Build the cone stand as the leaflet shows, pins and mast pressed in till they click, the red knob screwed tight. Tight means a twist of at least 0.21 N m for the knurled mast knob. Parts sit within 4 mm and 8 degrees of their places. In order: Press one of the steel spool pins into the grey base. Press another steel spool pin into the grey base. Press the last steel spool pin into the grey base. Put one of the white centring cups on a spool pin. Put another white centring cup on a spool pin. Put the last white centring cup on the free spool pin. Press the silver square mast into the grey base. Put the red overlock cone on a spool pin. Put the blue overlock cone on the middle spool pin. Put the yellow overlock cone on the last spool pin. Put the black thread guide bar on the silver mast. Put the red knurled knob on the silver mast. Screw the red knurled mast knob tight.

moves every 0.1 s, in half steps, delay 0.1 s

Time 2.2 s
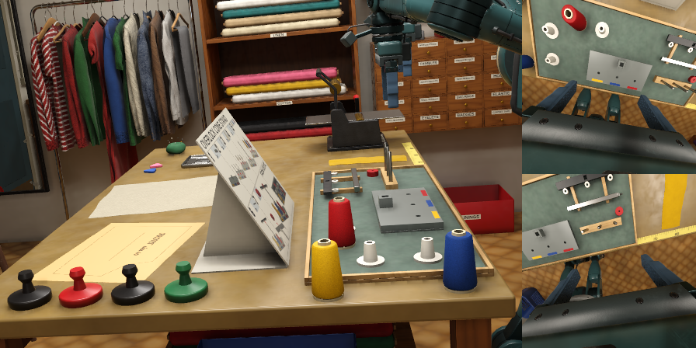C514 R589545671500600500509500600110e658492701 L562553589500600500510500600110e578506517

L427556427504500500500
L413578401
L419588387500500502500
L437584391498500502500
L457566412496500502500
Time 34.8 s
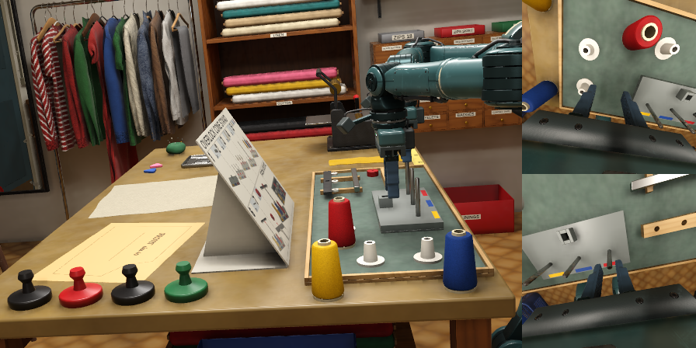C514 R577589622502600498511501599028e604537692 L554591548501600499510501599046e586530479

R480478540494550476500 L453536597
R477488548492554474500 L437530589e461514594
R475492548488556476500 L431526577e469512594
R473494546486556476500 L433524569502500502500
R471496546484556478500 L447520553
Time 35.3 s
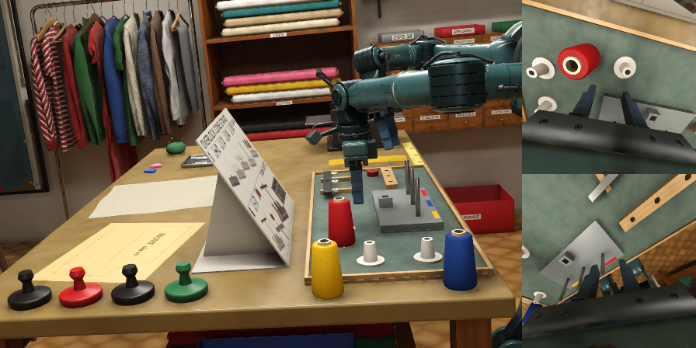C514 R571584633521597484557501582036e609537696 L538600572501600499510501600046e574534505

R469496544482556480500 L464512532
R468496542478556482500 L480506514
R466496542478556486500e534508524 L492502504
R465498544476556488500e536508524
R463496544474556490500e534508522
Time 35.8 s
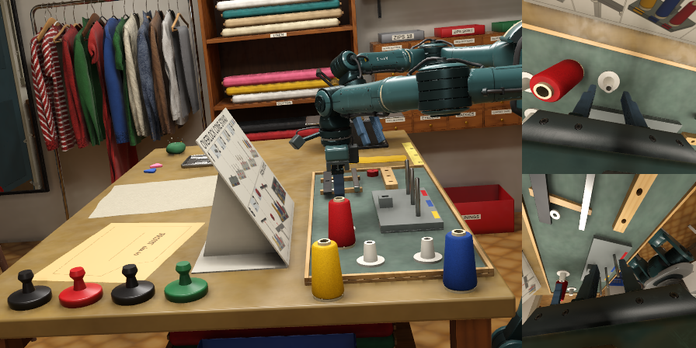C514 R561583645521586454591500542036e616540702 L531602578500600500510500600046e571537516

R463496546474554492500
R463494544474554496500
R468496536478544500500
R474496528484532502500
R484498514492518500500
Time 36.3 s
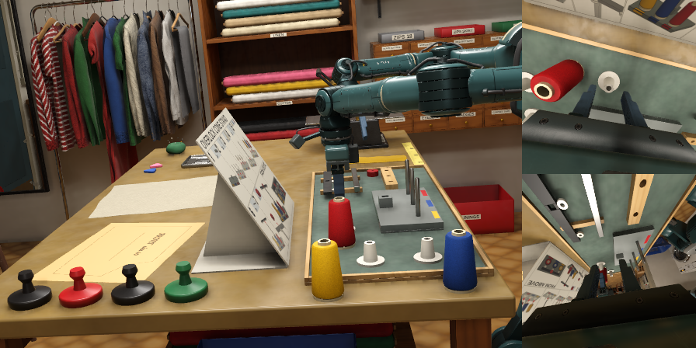C514 R552581657498572430600500496036e626543708 L532602578500600500510500600046e571537516

hold
hold
hold
hold
L502518500
L504536500
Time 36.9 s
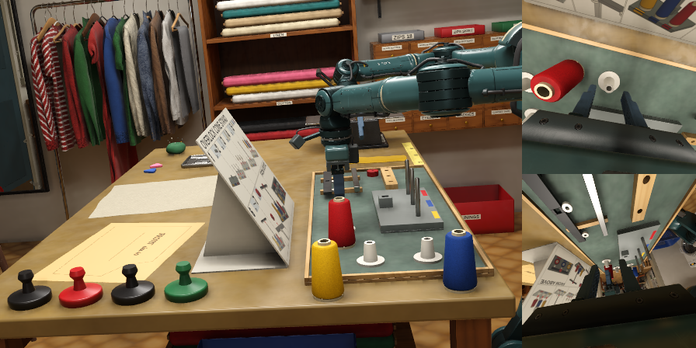C514 R550581658494570429600499491036e627544709 L531603578500600500510500600046e571537516

R500500500 L502550500500500498500
L500552502
L500546502
L502534500
L500518500
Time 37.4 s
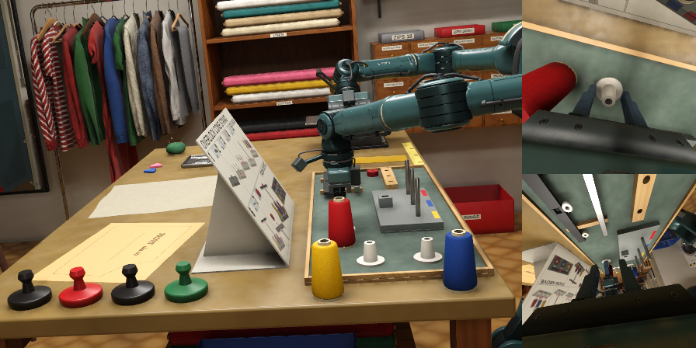C514 R550581658494570429600499491036e627544709 L532615578501600499510500600046e571544517

hold
L500500500
L500500500500500500475
hold
hold
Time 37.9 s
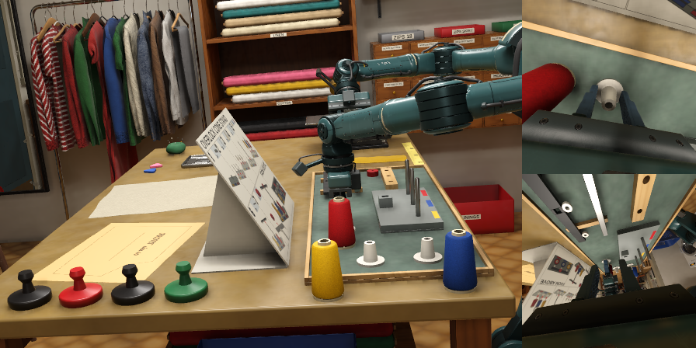C514 R550581658494570429600499491036e627544709 L532617578501600500510500600035e571545518

hold
hold
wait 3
L502478500
L504454502
L514428510
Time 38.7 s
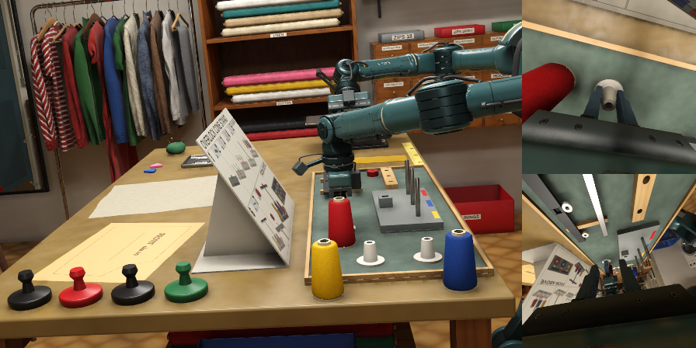C514 R550581658494570429600499491036e627544709 L532615578501600500510500600025e571544517

L528412520
L550410535
L569424549
L581442559e502458526
L589456565
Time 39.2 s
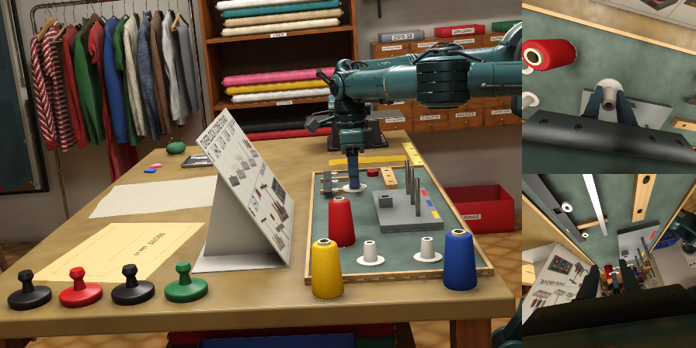C514 R550581658494570429600499491036e627544709 L542594586500600500510500600025e571533518

L593468567
L593476567
L589482565
L581488559
L558498541
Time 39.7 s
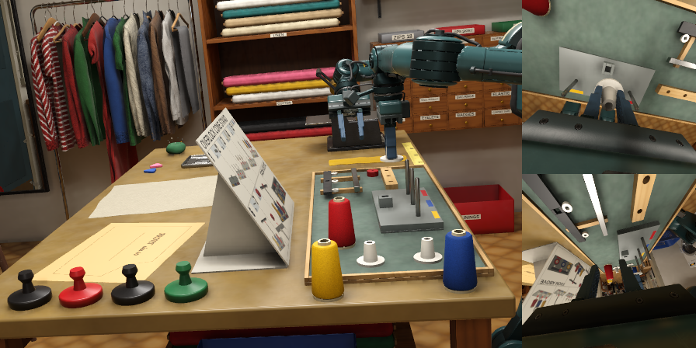C514 R550581658494570429600499491036e627544709 L567585604501600499510501600025e572526531

L534506524
L514508512
L504504504
hold
hold
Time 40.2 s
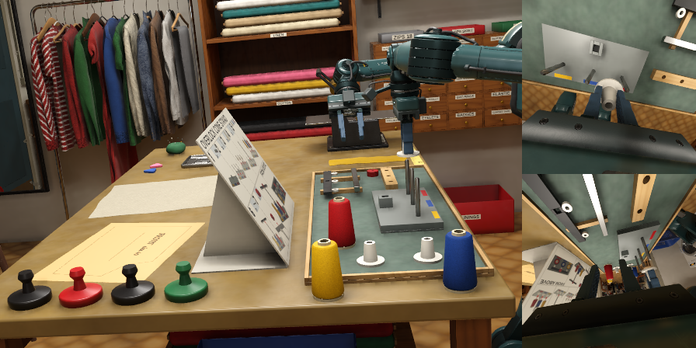C514 R550581658494570429600499491036e627544709 L575585611501600500510500600025e573526537

hold
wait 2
L504500522
L507504544
L507514550500500502500
L504522540
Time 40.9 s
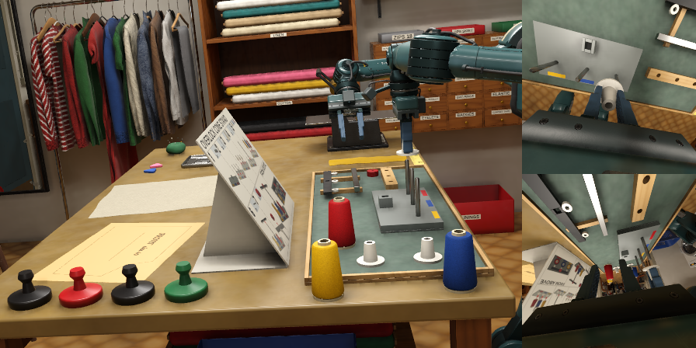C514 R550581658494570429600499491036e627544709 L576586617501600499510500600025e574526542

L502524520
L500524506
L500528502
L500536500
L500552498
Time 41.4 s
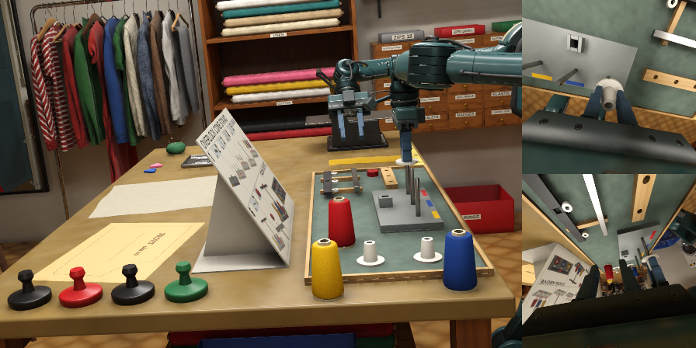C514 R550581658494570429600499491036e627544709 L577593621500600500510500600025e575530547

L500564500
L500566500
L500560500
L500544500
L500526500
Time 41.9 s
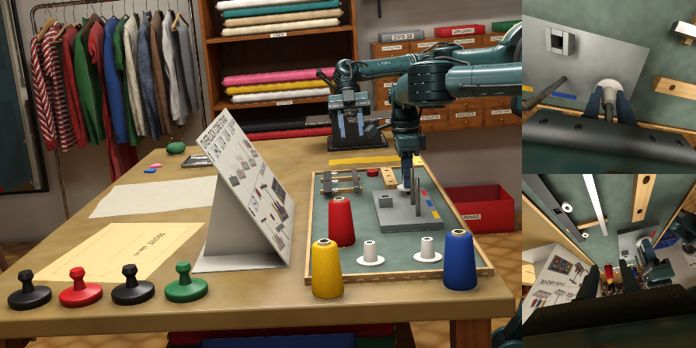C514 R550581658494570429600499491036e627544709 L577610621500600499510501600025e575538548

L500512500
hold
hold
L500500500500500500513
hold
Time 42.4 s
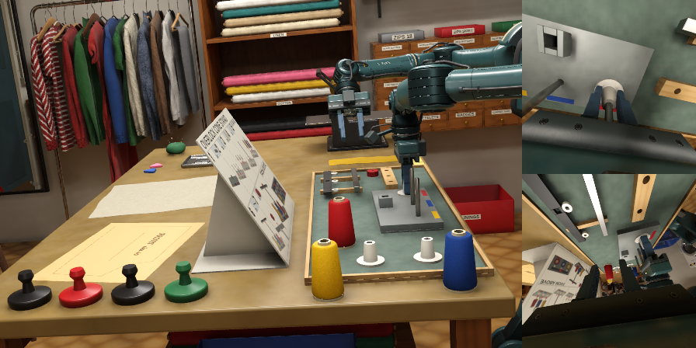C514 R550581658494570429600499491036e627544709 L577612621500600500510500600025e575540548

hold
hold
L500496500
L500476500
L500454498
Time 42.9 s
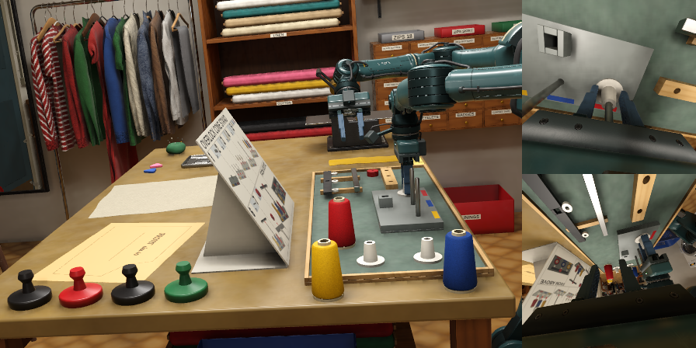C514 R550581658494570429600499491036e627544709 L577611621500600500510500600038e575540548

L500440500
L500432500
L502430500
L500434492498500500508
L496448464
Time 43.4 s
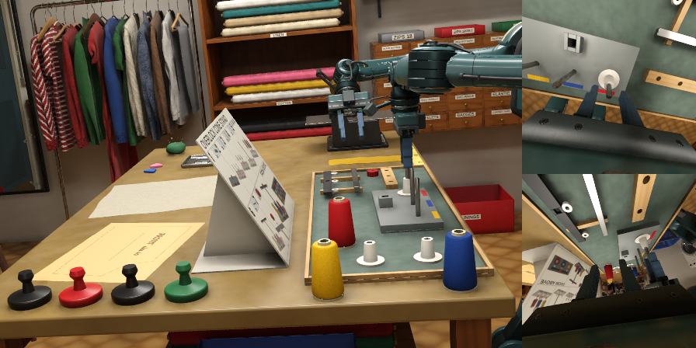C514 R550581658494570429600499491036e627544709 L577594621500600500510500600038e575532547

L489462430
L483476398
L481488380e489486380
L481498372e499492372
L481502370e509500372
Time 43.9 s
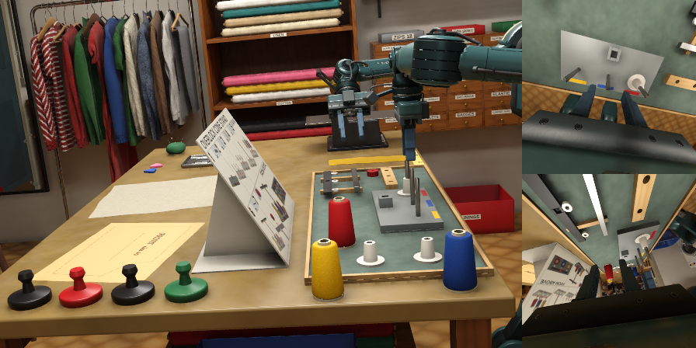C514 R550581658494570429600499491036e627543709 L574586597500600500510500600046e572526526

L481506370e521504372
L481510370e533506374
L479512370
L479514370
L481520372
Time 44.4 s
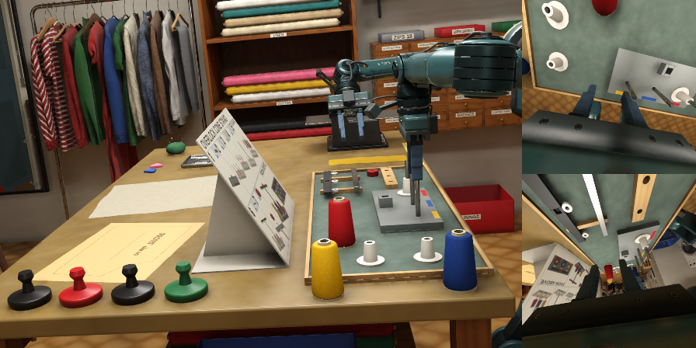C514 R550581658494570429600499491036e627544709 L569588561500600500510500600046e579527491

L481528374
L483540384
L485548398e563522433
L489546434e542514460
L496540468
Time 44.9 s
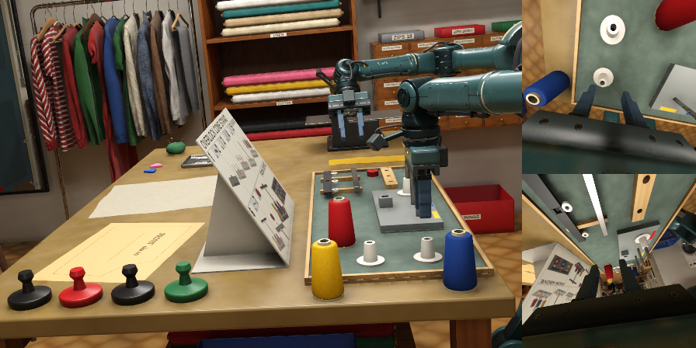C514 R550581658494570429600499491036e627543709 L565598530501600500510500600046e598534466

L498524490
L498508498
hold
hold
hold
L502518502
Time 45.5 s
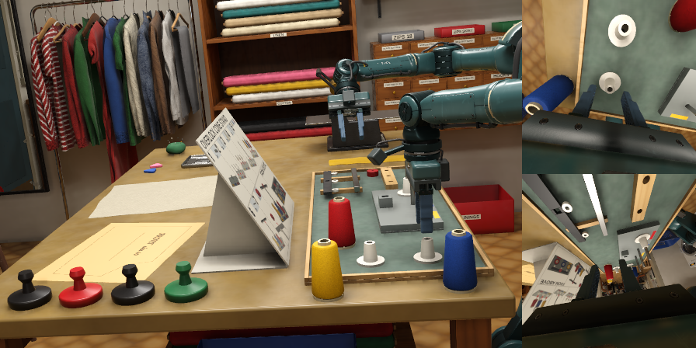C514 R550581658494570429600499491036e627543709 L565602528500600499510501600046e600536464

L506536504
L506548504
L504552502
L500546500
L500534500
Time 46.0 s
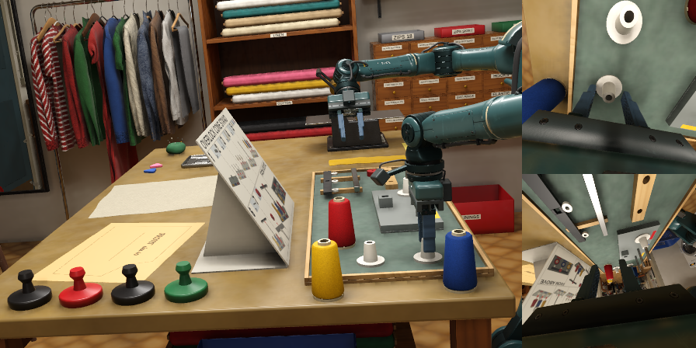C514 R550581658494570429600499491036e627543709 L566613529501600499510501600046e599539465

L500518502
hold
hold
L500500498500500500475
hold
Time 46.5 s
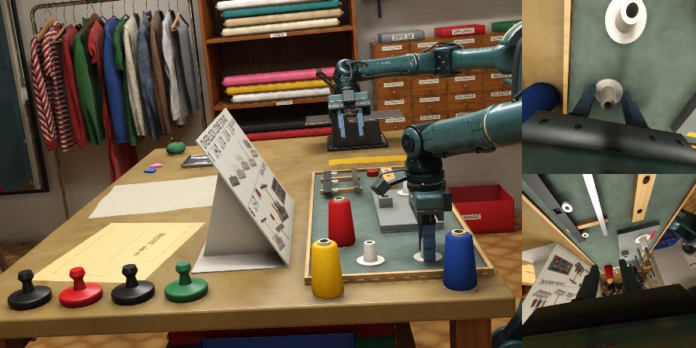C514 R550581658494570429600499491036e627543709 L566617529500600499510501600046e598541465

hold
hold
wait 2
L500498500500500500496
hold
hold
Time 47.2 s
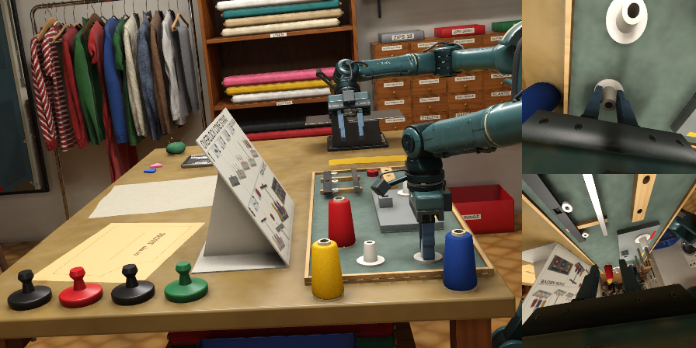C514 R550581658494570429600499491036e627543709 L566616529500600499510501600025e599541465

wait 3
L500480504
L502456514
Re500502500 L509438544e476472520
L513430574
L515430594
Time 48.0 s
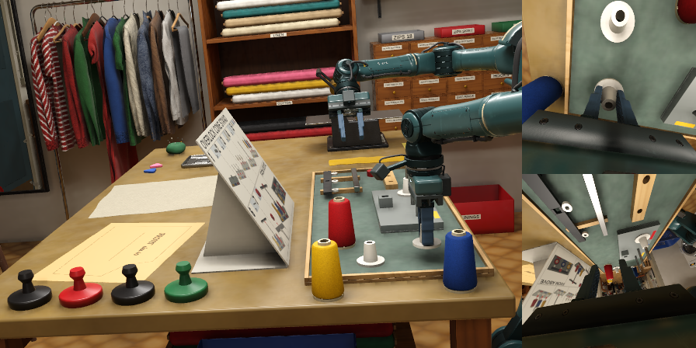C514 R550581658494570429600499491036e627544709 L567608533500600500510500600025e597538467

L519436604
L519442608
L519446610e447466593
L519448612e455462597
L519452610e463468602
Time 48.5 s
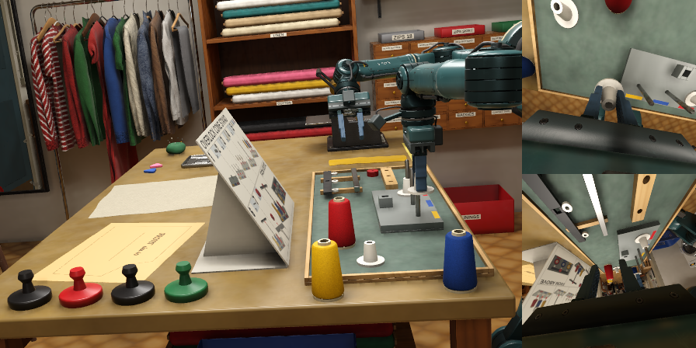C514 R550581658494570429600499491036e627544709 L571591561500600499510501600025e581530488

L519462608e471474602
L517476600
L511496572
L506512540
L502512514502500498500
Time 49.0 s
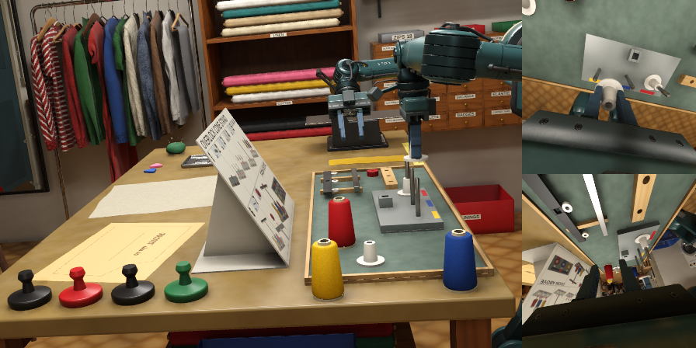C514 R550581658494570429600499491036e627544709 L575583588500600498510501600025e573524514

L500506504
hold
hold
hold
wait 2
L500502522500500502500
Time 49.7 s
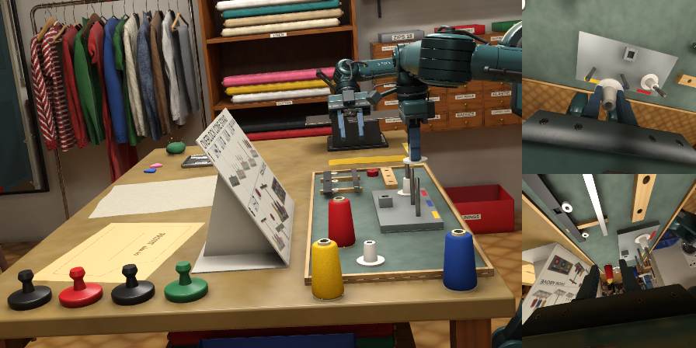C514 R550581658494570429600499491036e627544709 L575584590501600499510501600025e573525516

L503508544
L503518548
L500526540
L500526522
L500524508
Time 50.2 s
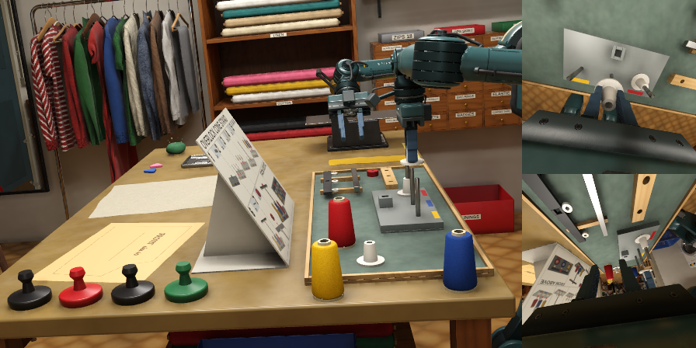C514 R550581658494570429600499491036e627544709 L575588599500600499510501600025e572527525

L500528500
L500536500
L500552500
L500564500
L500566500
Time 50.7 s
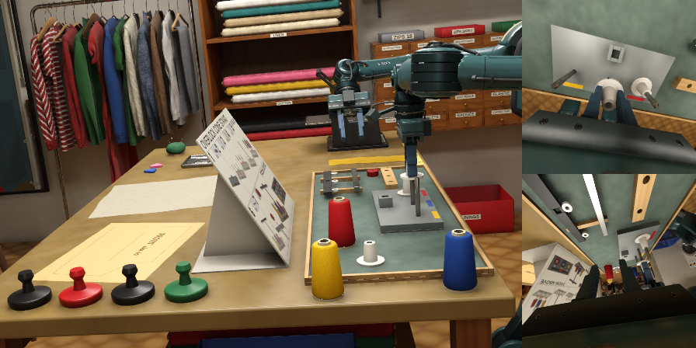C514 R550581658494570429600499491036e627544709 L575598600500600499510501600025e571532527

L500560500
L500544500
L500528500
L500512500
L500504500
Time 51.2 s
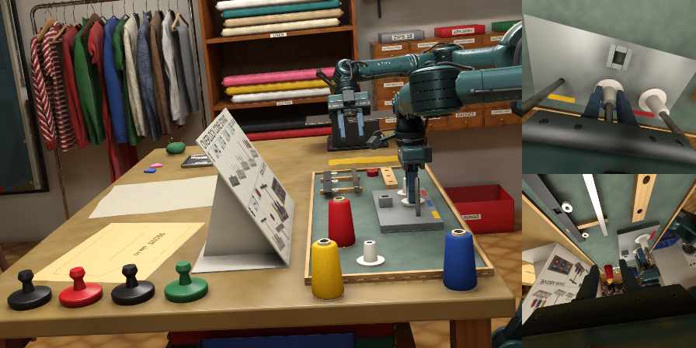C514 R550581658494570429600499491036e627544709 L575612600500600499510501600025e571539528

hold
hold
L500500500500500500513
hold
hold
hold
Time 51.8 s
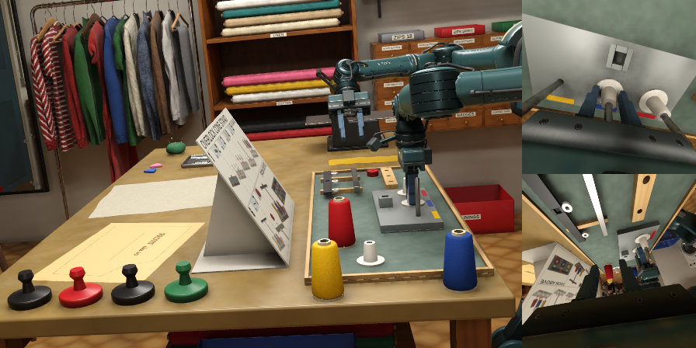C514 R550581658494570429600499491036e627544709 L575612600500600499510501600038e571540528

L500496500
L500478500
L500456500
L500442500
L500434500
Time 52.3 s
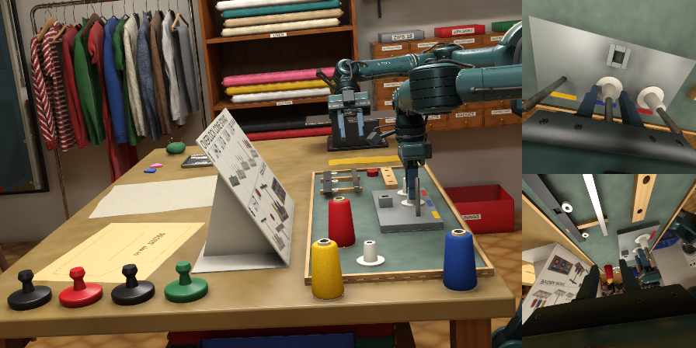C514 R550581658494570429600499491036e627544709 L575607600500600499510501600038e571537527

L502430500
L500434494500500500508
L486450474e504466472
L469468448
L455490419
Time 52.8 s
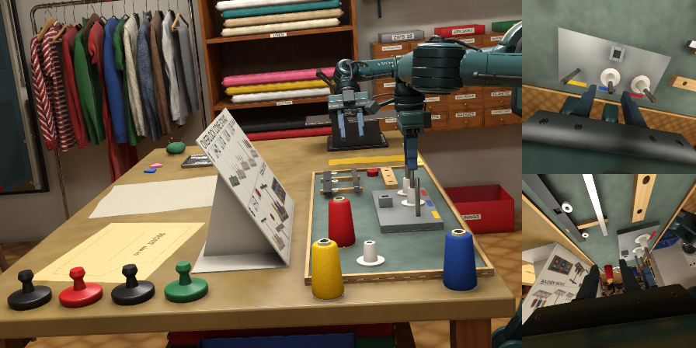C514 R550581658494570429600499491036e627544709 L574590598500600500510500600046e572528524

L445506399
L441518391
L439522391498500500500
L439526393
L441528393
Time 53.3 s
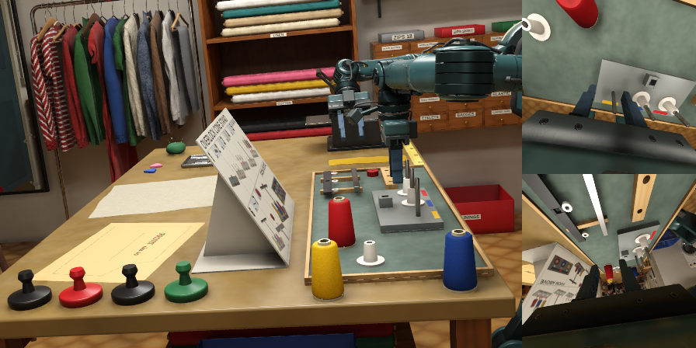C514 R550581658494570429600499491036e627544709 L560592571500600500510500600046e576530499

L441528391e533512430
L441528393e533512438
L443526399e531510448
L447524407
L459518428
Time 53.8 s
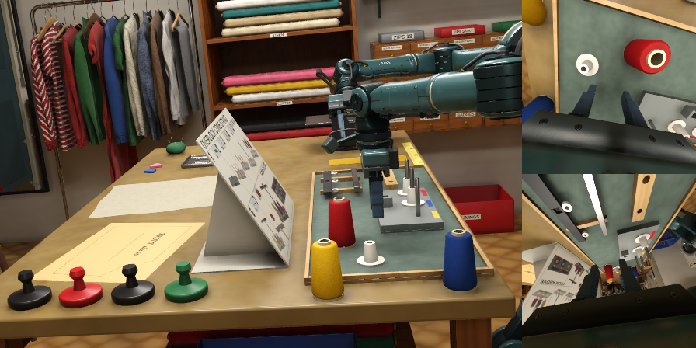C514 R550581658494570429600499491036e628544709 L545599541500600499510500600046e585534480

L475512454
L488506478500500500500
hold
hold
hold
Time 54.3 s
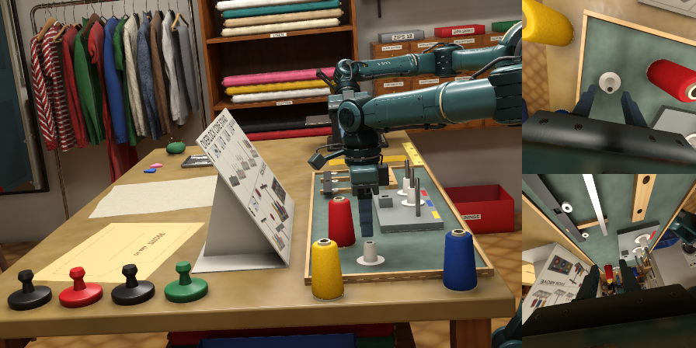C514 R550581658494570429600499491036e628544709 L538602530501600499510500600046e588536476

hold
L502516502
L504534504
L506548502
L502552502
L502546502
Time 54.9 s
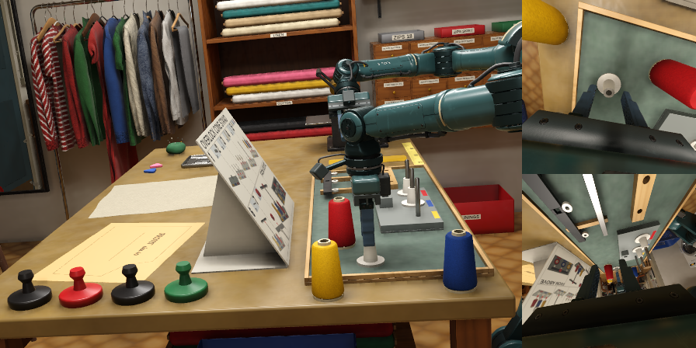C514 R550581658494570429600499491036e627544709 L539609530501600499510501600046e588538476

L500534500
L500518500
hold
hold
L500500500500500500475
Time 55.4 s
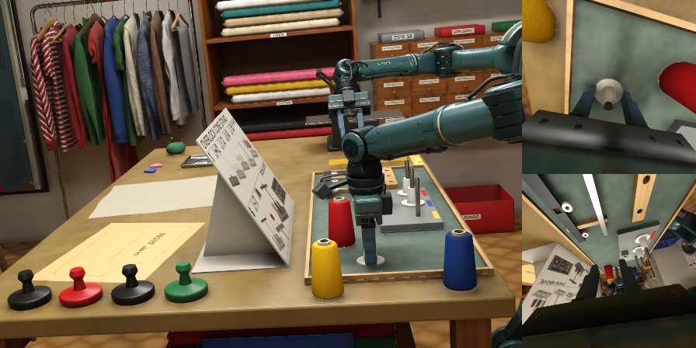C514 R550581658494570429600499491036e627544709 L540616531501600499510501600046e587542477

hold
hold
hold
hold
hold
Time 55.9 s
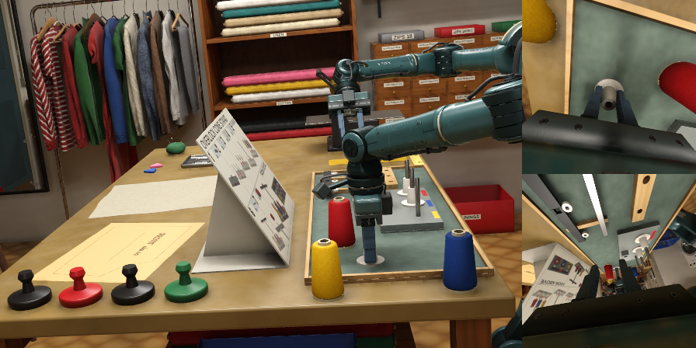C514 R550581658494570429600499491036e627544709 L540616531501600499510501600025e587542477

L500498500500500500496
hold
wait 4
L502484502
L508464510
L528450532
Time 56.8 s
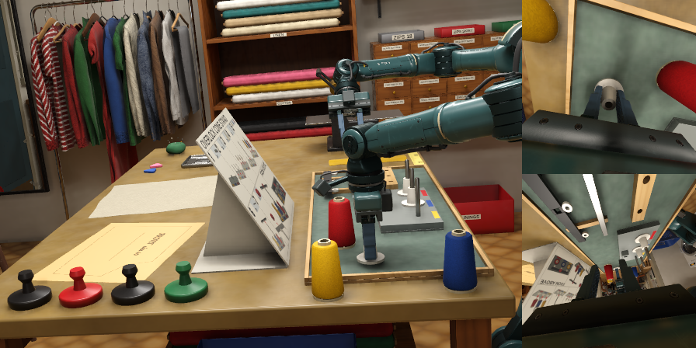C514 R550581658494570429600499491036e627544709 L540614531501600499510501600025e587541477

L549444553
L563440571
L571438581e482464528
L575440583
L575444583
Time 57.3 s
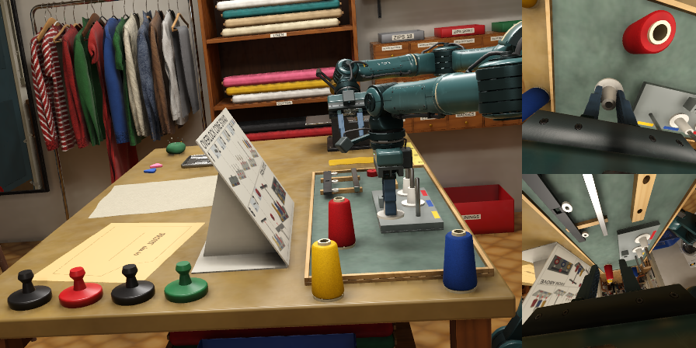C514 R550581658494570429600499491036e627544709 L555598548500600499510501600025e585534480

L573446579
L567450573
L549462555
L530476536
L514490518
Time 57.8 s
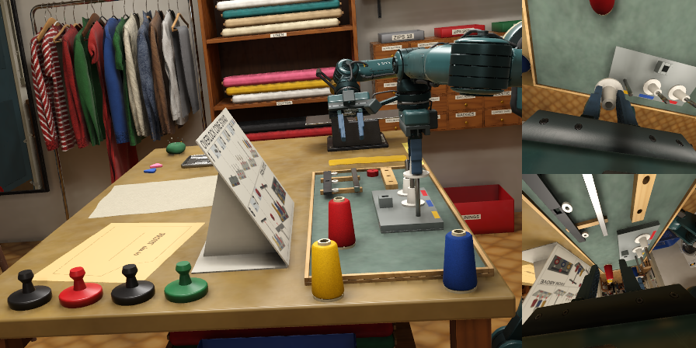C514 R550581658494570429600499491036e627544709 L571585567500600499510501600025e579526493

L506498506
hold
hold
hold
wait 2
L502502522
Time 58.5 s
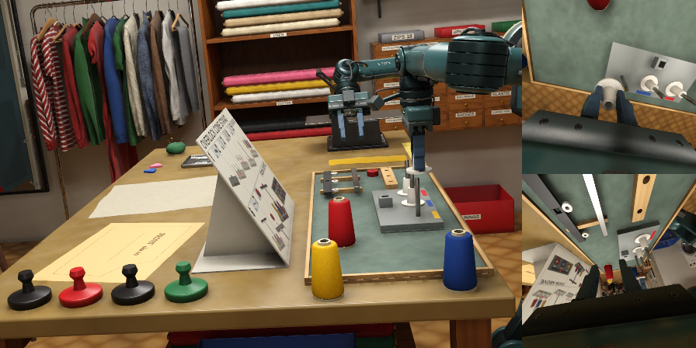C514 R550581658494570429600499491036e627544709 L572584569501600499510501600025e578526495

L505506544
L507518550
L504526540
L502526522e494502520
L502524506e498502506
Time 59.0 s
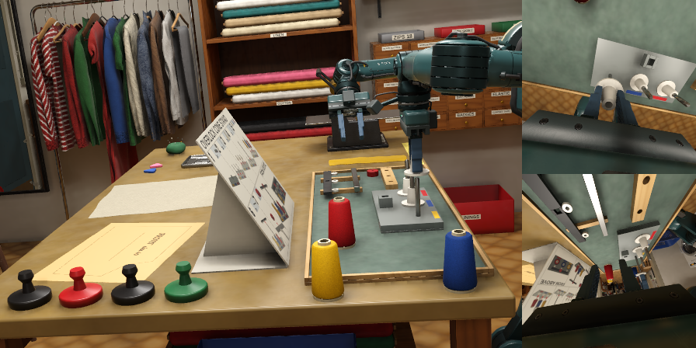C514 R550581658494570429600499491036e628544709 L573589579501600499510501600025e574527504

L500528500e498512500
L500536500e496522504
L500552500e496526502
L498564500e496534502
L498566500e496536508
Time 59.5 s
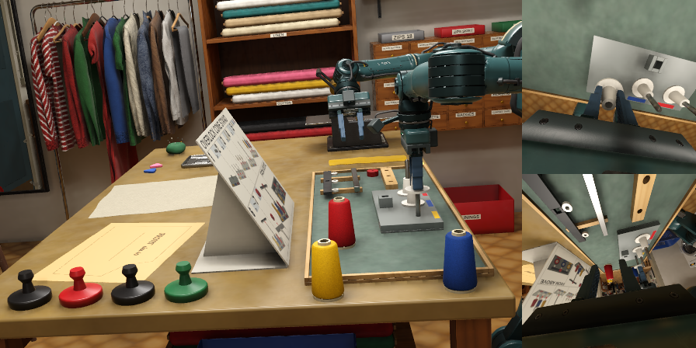C514 R550581658494570429600499491036e627544709 L573600579501600499510501600025e574531506

L500560500
L500544500
L500528500
L500512500
hold
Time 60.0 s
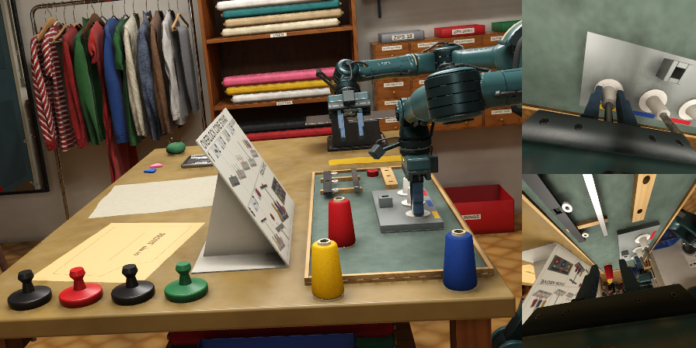C514 R550581658494570429600499491036e627544709 L573612579501600499510501600025e573539507

hold
L500502500500500500513
hold
L500500500
hold
